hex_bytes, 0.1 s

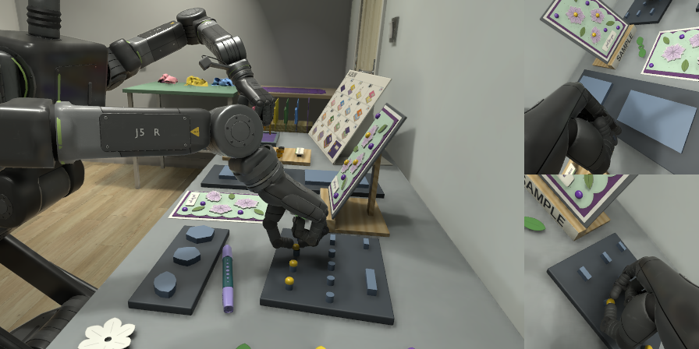R 62 304 524, 0 100 0, 99 0 15, 1, tips 18 36 106, 19 58 108, 6 45 63, -10 42 56, -22 42 51. L -16 212 962, 0 100 0, -74 0 67, 0, tips 21 -44 80, 18 -46 124, 7 -44 75, -10 -40 66, -22 -39 60. Base. Camera 325, 1 32 95, 100 -3 0

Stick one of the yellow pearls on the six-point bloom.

8027FE7F9800800800FFF800800800800800800800800800800800800800800800800800800800800800FFF800800800800800800800800800800800800800800800800800800
